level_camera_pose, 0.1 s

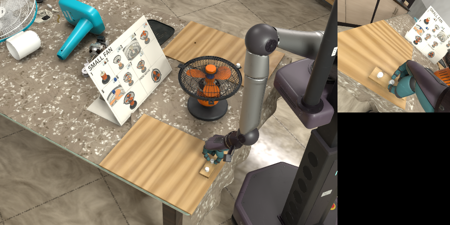R 163 1356 994, 0 100 0, -86 0 50, 7, tips 15 33 124, 15 65 125, 7 43 74, -10 40 66, -22 39 59. Base. Camera 1391, 0 74 68, 100 1 0
R541839499500600500414500550007t500500500i500500500m500500500r500500500l500500500 B500500500

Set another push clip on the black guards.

R541839499500600500414500551004t501503499i500496499
